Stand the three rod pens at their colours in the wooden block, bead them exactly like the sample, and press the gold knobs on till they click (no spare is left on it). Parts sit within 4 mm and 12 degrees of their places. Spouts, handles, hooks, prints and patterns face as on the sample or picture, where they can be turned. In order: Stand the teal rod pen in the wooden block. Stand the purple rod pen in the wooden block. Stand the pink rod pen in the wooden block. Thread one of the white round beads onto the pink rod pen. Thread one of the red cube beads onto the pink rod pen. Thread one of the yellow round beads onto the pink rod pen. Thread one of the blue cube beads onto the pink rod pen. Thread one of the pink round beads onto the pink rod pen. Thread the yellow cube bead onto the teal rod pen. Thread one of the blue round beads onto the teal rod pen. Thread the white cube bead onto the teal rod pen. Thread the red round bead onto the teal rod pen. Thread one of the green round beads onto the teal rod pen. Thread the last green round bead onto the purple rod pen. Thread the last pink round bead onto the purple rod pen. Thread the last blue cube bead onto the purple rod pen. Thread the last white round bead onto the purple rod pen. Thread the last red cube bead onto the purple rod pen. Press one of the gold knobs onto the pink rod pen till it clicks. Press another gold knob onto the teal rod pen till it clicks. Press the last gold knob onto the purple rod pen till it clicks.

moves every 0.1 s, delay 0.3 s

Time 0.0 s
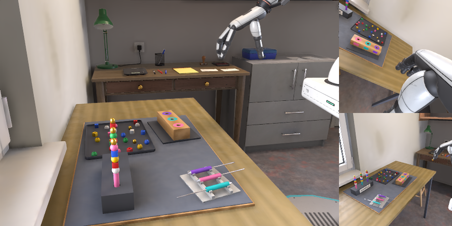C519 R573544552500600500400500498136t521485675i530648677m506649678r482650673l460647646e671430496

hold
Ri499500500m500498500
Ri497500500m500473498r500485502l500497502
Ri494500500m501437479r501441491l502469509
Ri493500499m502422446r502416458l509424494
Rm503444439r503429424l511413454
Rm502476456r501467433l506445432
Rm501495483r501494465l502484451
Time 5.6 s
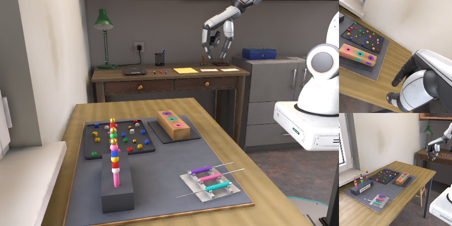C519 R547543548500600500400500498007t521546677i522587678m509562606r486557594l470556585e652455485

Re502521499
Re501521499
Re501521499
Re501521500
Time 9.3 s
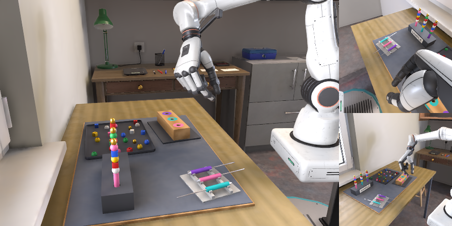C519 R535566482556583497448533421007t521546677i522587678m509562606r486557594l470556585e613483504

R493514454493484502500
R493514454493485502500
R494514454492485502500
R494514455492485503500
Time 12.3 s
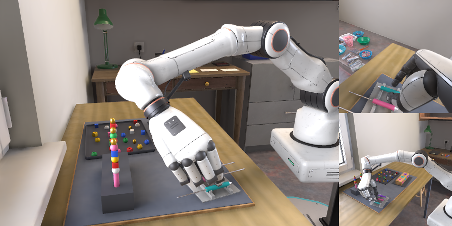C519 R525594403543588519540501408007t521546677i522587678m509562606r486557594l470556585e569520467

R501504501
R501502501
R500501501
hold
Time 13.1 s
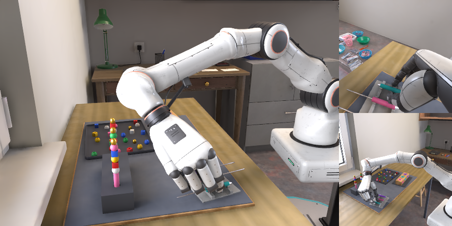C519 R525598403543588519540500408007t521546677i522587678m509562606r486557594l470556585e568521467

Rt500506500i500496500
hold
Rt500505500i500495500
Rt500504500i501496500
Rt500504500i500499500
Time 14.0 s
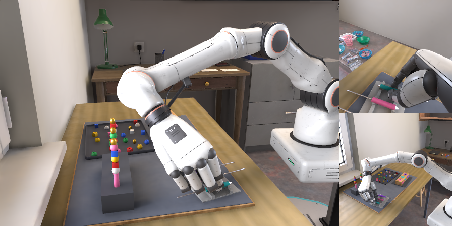C519 R525598403543588519540500408000t521554677i523582678m509562606r486557594l470556585e569521467

R501497501t500503499i501495499r500500496
R501489501t500504499m500500495r500500496l501501496
R500481502500501501500m500500495r500500496l501501496
R500480507501502503500t501505499r500501496
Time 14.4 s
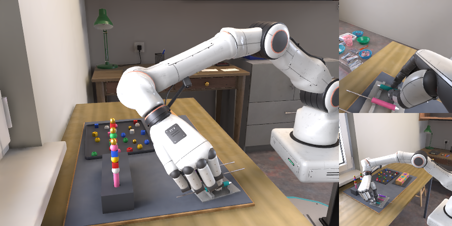C519 R525598403543588519540500408000t521554676i523580678m509562603r486557591l470556582e569521467

R499483514502504506500i500496499m500500496r500501496l500501497
R498486522504507510500m500501496
R497489527505509513500t501506498i501495498r500501497l500501498
R496491529505510514500t501507498i501494498m500501497l500501498
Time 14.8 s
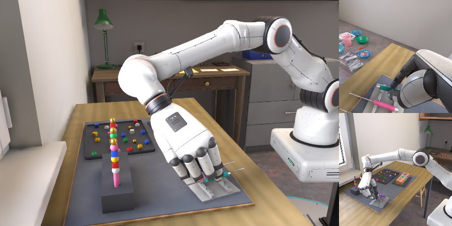C519 R525591405541589519538502407000t521554676i523580678m509562597r486558586l470557578e570517469

R496492530505511515500t501508498i501493498m500501497r500501497l500501497
R496491531505511515500t501509498i501492498m500501496r500501497
R496491530505510515500t501509497i501491497
R496491530506510515500t501507498i501494498r499502498
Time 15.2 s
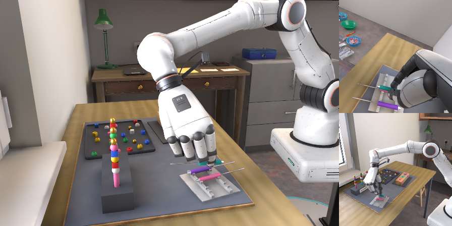C519 R522588416526594521523515404000t521555676i523580678m509563593r486558583l469558575e582502477

R497492530506510515500t501505498i501495498m500499502r499501501l501500501
R497492530505510515500m500499503r500500502l501499502
R496492529505509515500
R496492529506509515500m500499503r500499502l501499502
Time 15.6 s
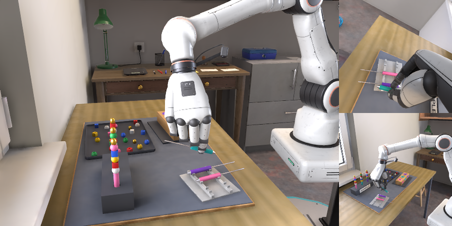C519 R519585430509596525502525403000t521555676i523579678m509564590r486560580l469559573e597490485

R496493529506510514500
R496493529506510515500
R496493529506510515500
R496493528506510514500
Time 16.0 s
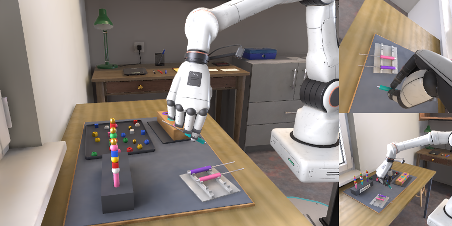C519 R516582443493594533481531407000t521555676i523580678m509563594r486559583l469558576e612484492

R496493529506510514500
R496494530507510515500
R495495529507510515500
R495496528506510515500
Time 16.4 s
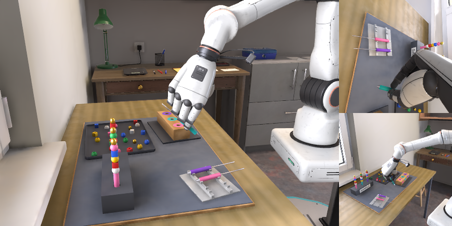C519 R513579456479588542459531414000t521555676i523580678m509562595r486559584l469558576e625481497

R495497529506510515500
R494497529507511515500
R494498528507510514500
R494500527507510514500
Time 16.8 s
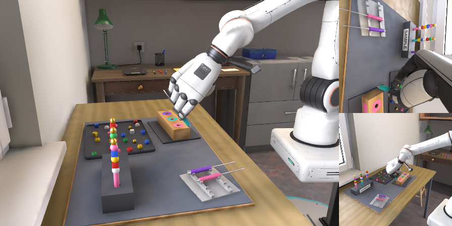C519 R510577469468579553440527425000t521555676i523580678m509562595r486559584l469558576e635480502

R494501528507510515500
R493500528507510515500
R493500529507511515500
R493501527506510514500
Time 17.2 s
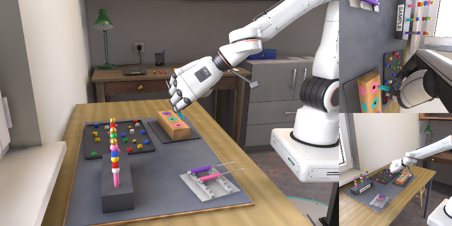C519 R508577482463567565424518437000t521555676i523580678m509562595r486559584l469558576e639480503

R493500524506508513500
R494500519505507510500
R496500512503505507500
R498499506502502504500
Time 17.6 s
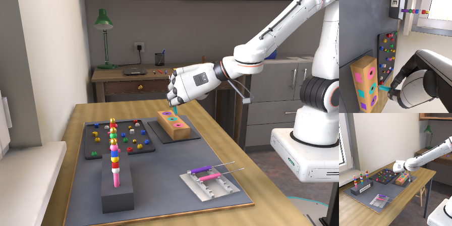C519 R505577495461554575413506450000t521555676i523580678m509562595r486559584l469558576e637480502

hold
R500499501
R500499501501501500500
hold
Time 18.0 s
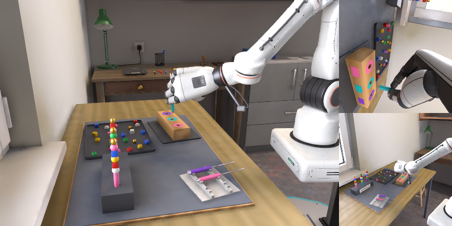C519 R503576499461548579411500455000t521555676i523580678m509562595r486559584l469558576e633480501

hold
R501504500499500503500
R501508499498500505500
R502509500498499505500
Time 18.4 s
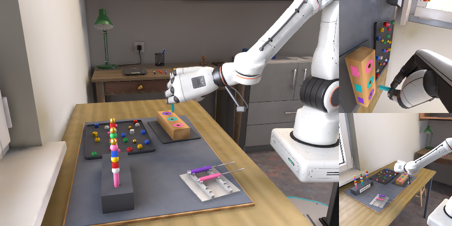C519 R503576500461547579410500456000t521555676i523580678m509562595r486559584l469558576e633480501

R502509500498500504500
R501508500
R500508500
R500509501
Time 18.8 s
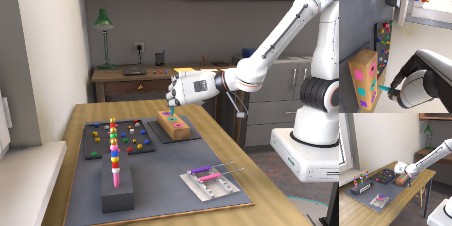C519 R504579499458547578411493456000t521555676i523580678m509562595r486559584l469558576e631480500

R501510501
R501511501
R500512501
R500512501t502506499i500496499r500500501l501500501
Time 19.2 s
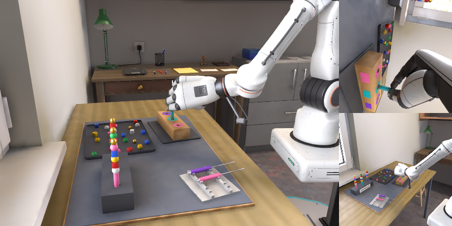C519 R504584499458547578410492456000t521555676i523580678m509562595r486559584l469558576e628481498

R501511500
R501506500
hold
Rt502506498i501494498
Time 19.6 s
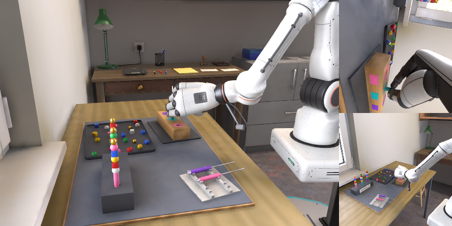C519 R504589499458547578410492456000t522555676i523580678m509562595r486559584l470558576e624481496

hold
Rt501504499i500495499
Rt500502500i500499500
Rt500499500i500501500
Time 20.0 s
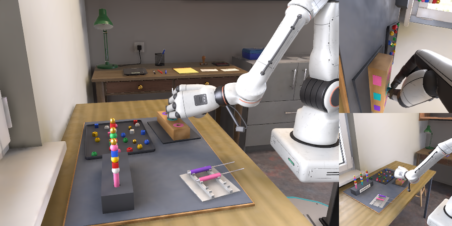C519 R504590499458547578410492456000t522556677i523580678m509562595r486559585l470558577e622481496

Rt500499500i500502500
Rt500498500i500502500
Rt500498500i499503500
Rt500493500i499506500m500500502r500500501l500500501
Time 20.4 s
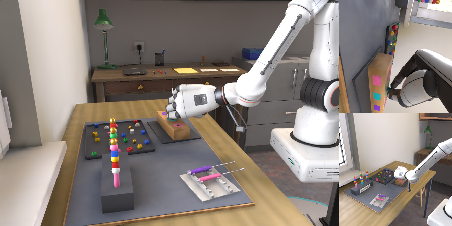C519 R504590499458547578410492456000t522554677i523581678m509562595r486559585l470558577e622481496

Rt500493500i499505500m500499505r500500503l500499502
Rm500499507l500499502
Rm499500507r500500503l500499502
R501499499m499500503r500500503l500500502
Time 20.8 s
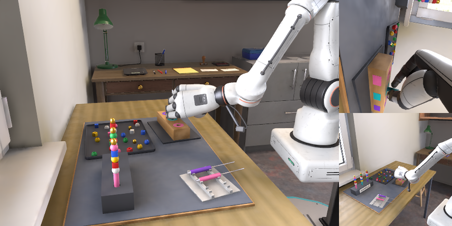C519 R504590499458547578410492456002t521550677i522585678m509562596r486559585l469557577e622481496

R505495492m499500503l500500502
R509490485499500501500m500500502r500500503l501500502
R509488480495503502500r500500503l501500502
R507490479491506502500l501500502
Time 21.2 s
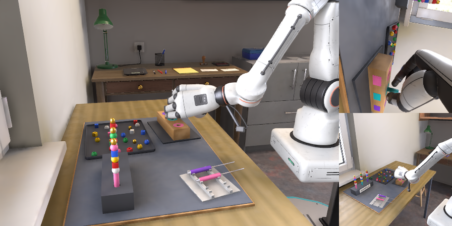C519 R504590498458547578410492456007t521546677i522587678m509562603r486559589l469556580e622481496

R506492479488509502500r500499502l500500502
R505492480486511503500l500499502
R505492481485511504500r500499501
R505492480485511504500
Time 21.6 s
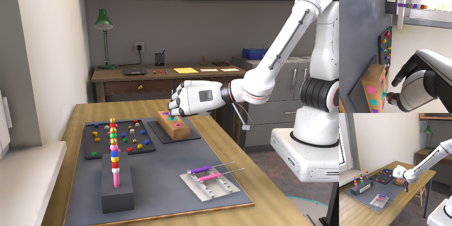C519 R508586489461553576408486463007t521546677i522587678m509562605r486559592l470556583e626481496

R505493480486511503500
R504494481485511503500
R504495481485511504500
R505497481486511504500
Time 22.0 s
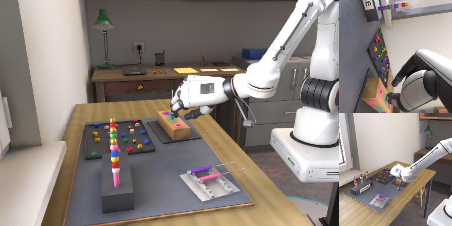C519 R510583480470567568405474483007t521546677i522587678m509562605r486557594l469555584e626481495

R505499481486511503500
R505499481485511503500
R505501482485511503500
R506503482485510504500
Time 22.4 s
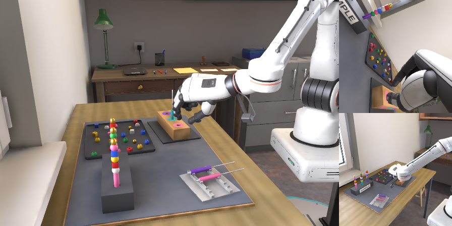C519 R513582470476579556406467506007t521546677i522587678m509562605r486557594l469555584e625481493

R506503482485510504500
R505502483485511503500
R505503482485511503500
R506504482486511503500
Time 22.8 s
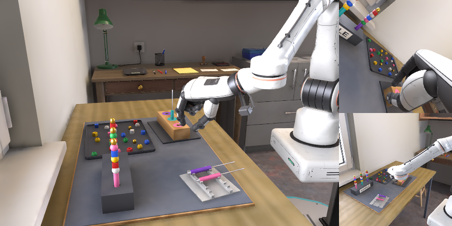C519 R515584461479589540411466529007t521546677i522587678m509562605r486557594l469555584e623482491

R506504482486511503500i501500500
R506504482485511504500
R506503482485510504500i500499500
R507504482485510503500i499500500
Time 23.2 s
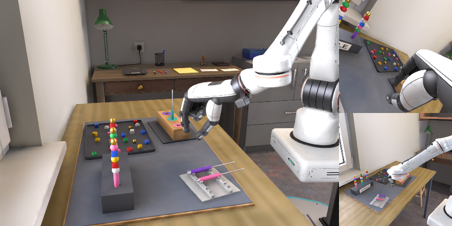C519 R517586452479595523419470551007t521546677i522587678m509562605r486557594l469555584e622482489

R507504482485511503500
R507504482485511503500
R506504482485510503500
R507504482485510504500
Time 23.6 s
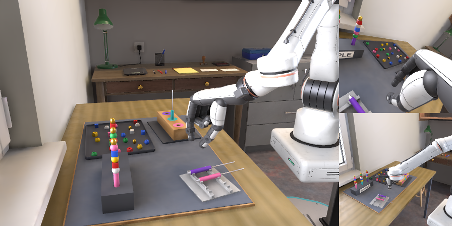C519 R520588442476597505431479569007t521546677i522587678m509562605r486557594l469555584e621482487

R507505483485510504500
R507505483485510503500
R506504483486509502500
R506503485488508502500
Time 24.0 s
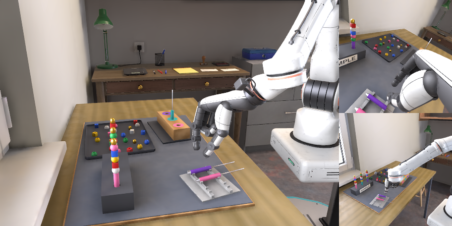C519 R522590433469594488445493583007t521546677i522587678m509562605r486557594l469555584e621483485

R505503490491506502500
R503502494494504501500
hold
R501499500
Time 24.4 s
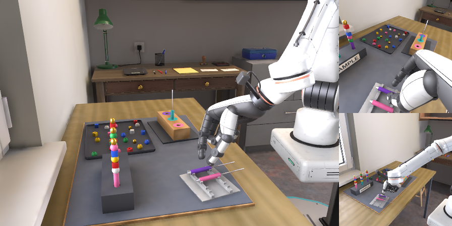C519 R524592425462589475457507590007t521546677i522587678m509562605r486557594l469555584e621483484

hold
R500499501500500500500
R499500501
R497503503
R495506504
